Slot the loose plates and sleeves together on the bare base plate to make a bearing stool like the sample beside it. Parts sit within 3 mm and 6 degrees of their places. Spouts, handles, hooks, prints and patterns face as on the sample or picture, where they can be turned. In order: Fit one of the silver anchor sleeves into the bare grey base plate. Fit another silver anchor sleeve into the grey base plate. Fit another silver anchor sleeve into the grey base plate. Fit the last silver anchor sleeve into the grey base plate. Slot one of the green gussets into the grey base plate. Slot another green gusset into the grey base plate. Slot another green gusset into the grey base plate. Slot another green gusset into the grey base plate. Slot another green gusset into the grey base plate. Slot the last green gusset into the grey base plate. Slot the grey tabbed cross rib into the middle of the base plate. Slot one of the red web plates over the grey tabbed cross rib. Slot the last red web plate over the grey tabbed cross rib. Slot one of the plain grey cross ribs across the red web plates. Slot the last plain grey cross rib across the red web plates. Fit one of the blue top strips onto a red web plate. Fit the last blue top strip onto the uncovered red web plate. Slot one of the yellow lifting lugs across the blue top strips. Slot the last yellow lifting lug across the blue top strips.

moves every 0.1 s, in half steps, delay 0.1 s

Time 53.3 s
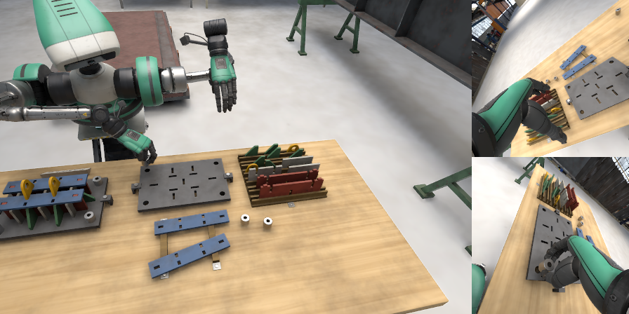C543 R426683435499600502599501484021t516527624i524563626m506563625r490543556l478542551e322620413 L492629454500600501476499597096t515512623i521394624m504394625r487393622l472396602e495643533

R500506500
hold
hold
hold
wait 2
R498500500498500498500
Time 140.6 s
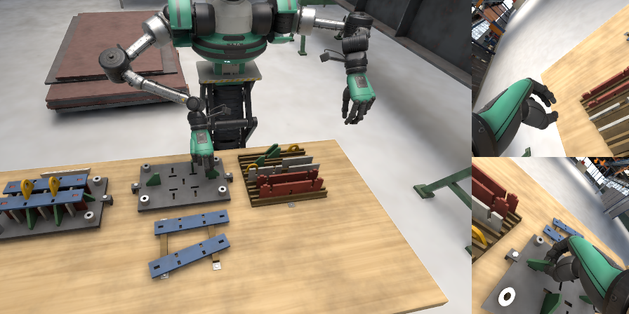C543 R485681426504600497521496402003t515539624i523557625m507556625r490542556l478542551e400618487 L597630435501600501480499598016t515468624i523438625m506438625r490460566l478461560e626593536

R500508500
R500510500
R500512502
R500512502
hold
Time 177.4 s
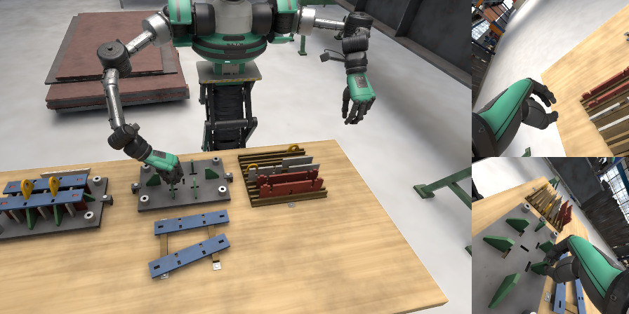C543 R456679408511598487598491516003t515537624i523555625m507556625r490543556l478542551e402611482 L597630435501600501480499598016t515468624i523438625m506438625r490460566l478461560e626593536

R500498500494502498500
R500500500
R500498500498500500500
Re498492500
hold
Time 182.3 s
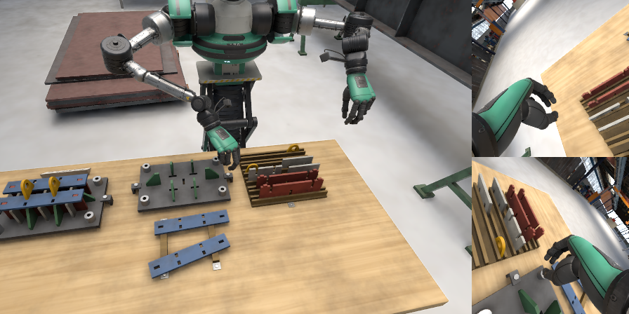C543 R505670420503599489570490430015t515532624i524562625m506562626r490541566l478539559e408604476 L597630435501600501480499598016t515468624i523438625m506438625r490460566l478461560e626593536

R577494517506540496500e570518469
R575496519506540496500e578520471
R575496519506540498500e586518474
R571496517506540498500e588516478
R567496515506540498500e587514484
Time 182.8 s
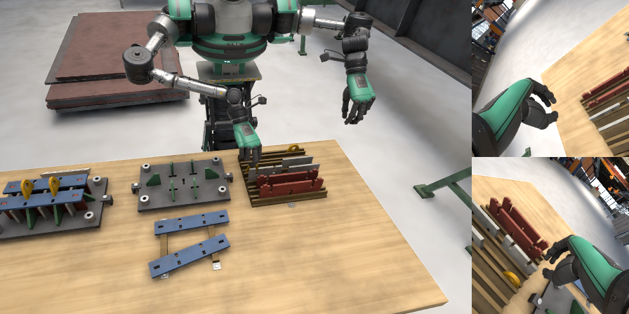C543 R524669425502600493542493410015t515532624i524562625m506562626r490541566l478539559e427608469 L597630435501600501480499598016t515468624i523438625m506438625r490460566l478461560e626593536

R557504514506536498500e581512490
R549512513504528498500
R537522511502518498500
R522530506
R510526503
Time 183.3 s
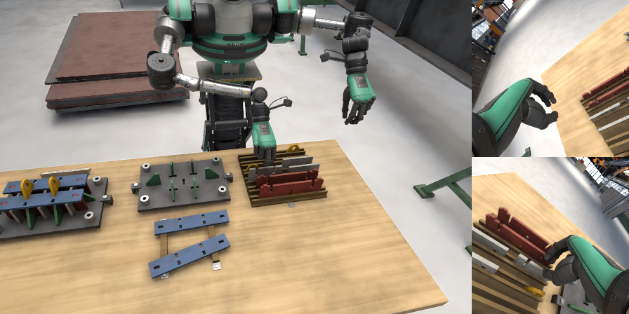C543 R537672428502600497519496402015t515532624i524562625m506562626r490541566l478539559e445612466 L597630435501600501480499598016t515468624i523438625m506438625r490460566l478461560e626593536

hold
hold
hold
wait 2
R498516498500500502500
R498532498500502504500
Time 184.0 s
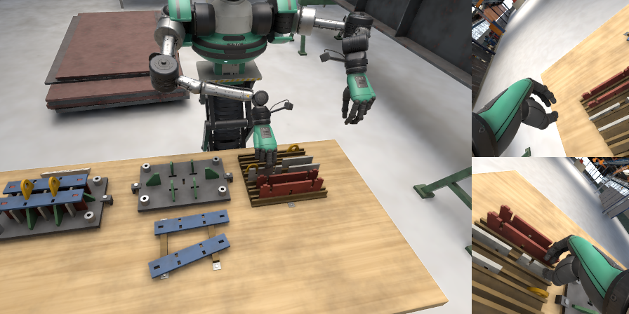C543 R537675428502600496519496402015t515532624i524562625m506562626r490541566l478539559e447614467 L597630435501600501480499598016t515468624i523438625m506438625r490460566l478461560e626593536

R498540500
R500536500
R498522500
R498508500
hold
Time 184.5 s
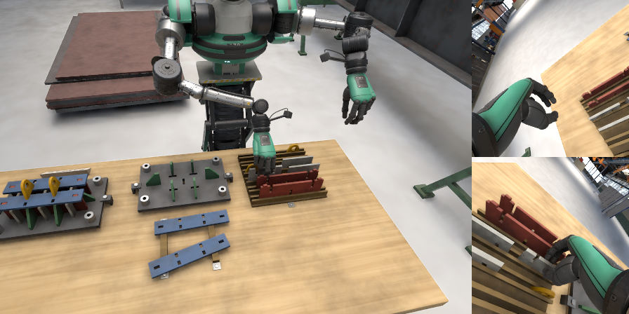C543 R537682428500600496518496402015t515532624i524562625m506562626r490541566l478539559e449618468 L597630435501600501480499598016t515468624i523438625m506438625r490460566l478461560e626593536

R500500500
hold
Rt500505500i500495500m500494500
R500500500
R500502500t500505500i500495500m500494500
Rt500505500i500494500m500494500
Rt500500499i500495500m500499500
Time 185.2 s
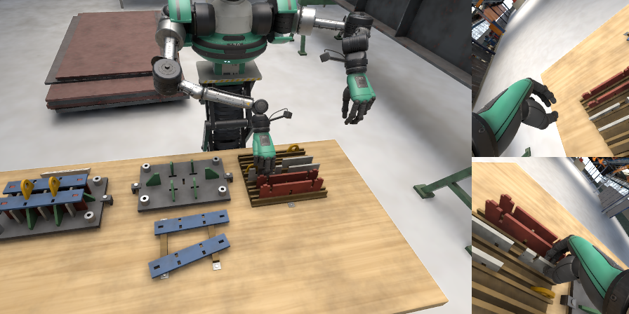C543 R537683428500600496518496402006t515536625i524557626m506556626r490541566l478539559e449618468 L597630435501600501480499598016t515468624i523438625m506438625r490460566l478461560e626593536

Rt500502499i500498499m500498498
Rt501512496i499496498m499494497r500500499
Rt502521493i498493497m499491496r500500497l501500497
Rt503526489i497489495m499488494
Rt503524490r500500497
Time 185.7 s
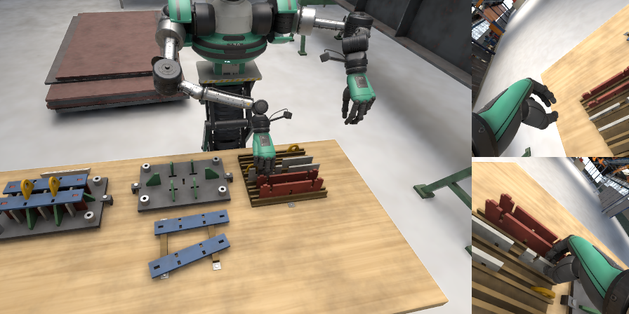C543 R537683428500600496518496402003t515537624i524555625m506555626r490541564l479539558e449618468 L597630435501600501480499598016t515468624i523438625m506438625r490460566l478461560e626593536

Ri497488495m499487493r500500497l500500498
Rl500500498
R500492500r500500497l500501498
R500478500
R500456500t503524490r500501497l500501498e495476492
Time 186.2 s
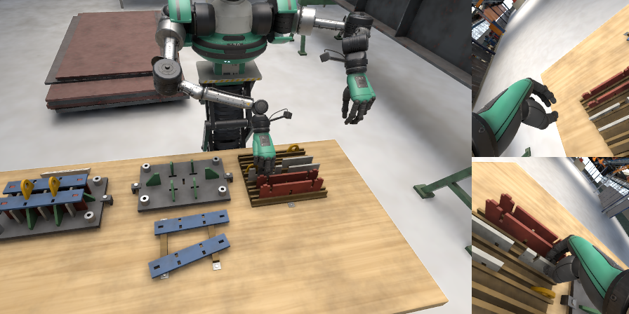C543 R537683428500600497518497402002t515538624i523555625m507555626r490540560l479540554e449618468 L597630435501600501480499598016t515468624i523438625m506438625r490460566l478461560e626593536

R500430500e491464489
R498406500e491456487
R496388502m498488494r500501498l500501498e487454489
R486394501500494500500e475456490
R468420498500486500500e454462495
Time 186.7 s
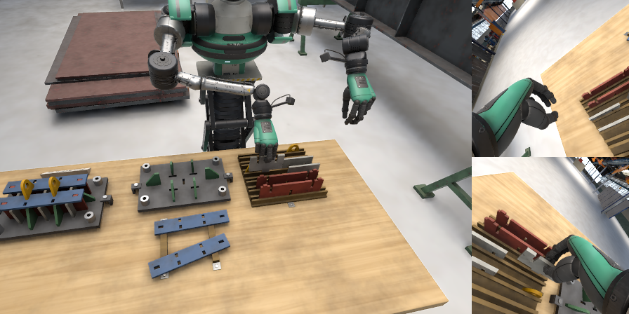C543 R537666428500600496518496402002t515538624i523555625m506555626r490541557l478541552e446610466 L597630435501600501480499598016t515468624i523438625m506438625r490460566l478461560e626593536

R454452497500474500500r499501500
R446474496500466500500
R442490496500460500500
R436498496500458500500
R432500495502458500500
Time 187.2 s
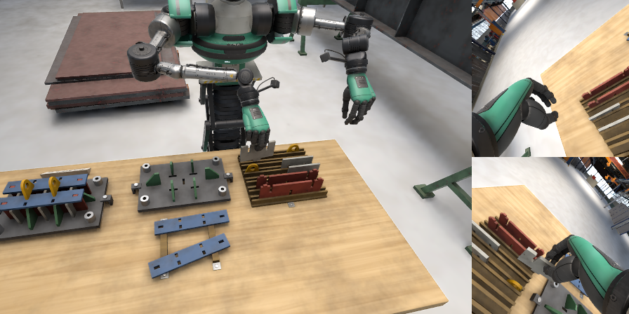C543 R526655427501600496540496408002t515538624i523555625m505554626r490543556l478542551e430604467 L597630435501600501480499598016t515468624i523438625m506438625r490460566l478461560e626593536

R430500495502458500500
R432498495500460500500
R432498493500460500500t502524490e434486533
R430498493500458500500e437486536
R430500493500458500500e445488534
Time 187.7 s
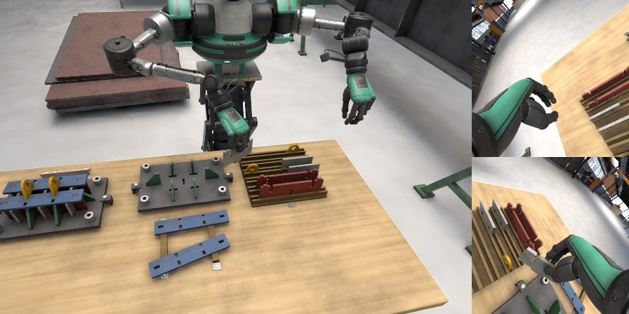C543 R509655426503600497569496428002t515538624i523555625m505554626r490543556l478542551e411603474 L597630435501600501480499598016t515468624i523438625m506438625r490460566l478461560e626593536

R430500495500458500500
R432500495500458500500
R432498495500458500500
R432498495502458500500
R432498495502458500500
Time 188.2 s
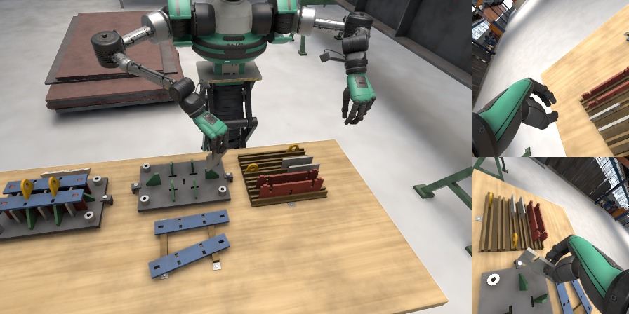C543 R492656424504600499590496457002t515538624i523555625m505554626r490543556l478542551e399602483 L597630435501600501480499598016t515468624i523438625m506438625r490460566l478461560e626593536

R432498495500456500500
R432500497500456500500t501524490
R432500495500458500500
R438500496500458500500
R452502497500458502500
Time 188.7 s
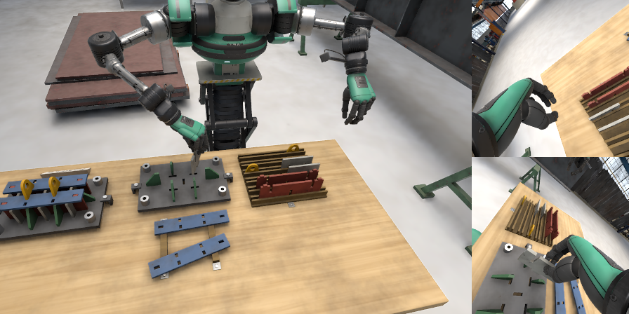C543 R475656423505600501600495493002t514538624i523555625m505554626r490543556l478542551e396604486 L597630435501600501480499598016t515468624i523438625m506438625r490460566l478461560e626593536

R458518497500464502500
R458542497500476502500e508510495
R462564499500486500500e506516496
R478572500500494500500e508520497
R492564501e508518497
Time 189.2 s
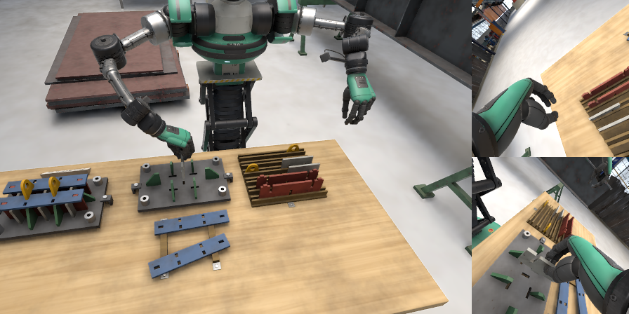C543 R464664422505600502598495519002t514538624i523555625m505554626r490543556l478542551e398606485 L597630435501600501480499598016t515468624i523438625m506438625r490460566l478461560e626593536

R500546502
R502524500
hold
hold
hold
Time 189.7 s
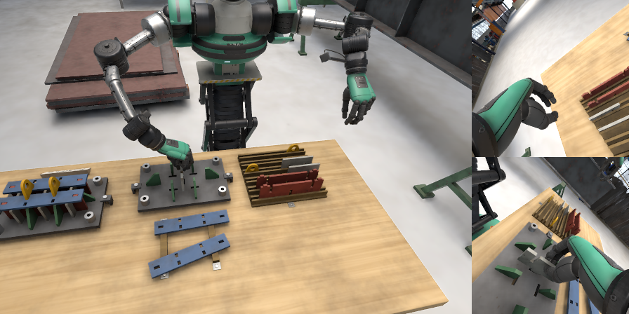C543 R463676421505600502598495519002t514538624i523555625m505554626r490543556l478542551e399610484 L597630435501600501480499598016t515468624i523438625m506438625r490460566l478461560e626593536

hold
hold
R500500502
R502504502502498498500
R502506504502496496500
